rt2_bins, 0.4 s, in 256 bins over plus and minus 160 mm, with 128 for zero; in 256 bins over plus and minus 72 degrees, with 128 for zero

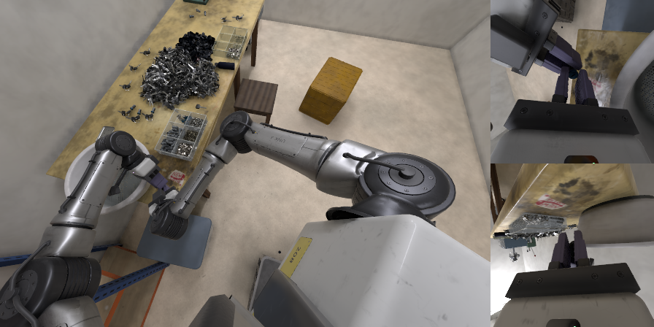R 494 40 839, 76 -21 -61, 22 97 -5, 11. L 521 29 863, -56 8 -82, 81 27 -53, 15. Camera 195 -44 1423, 23 -28 -93, -78 -62 0

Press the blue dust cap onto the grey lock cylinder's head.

0 128 128 128 128 128 128 254 130 128 130 128 128 128 255
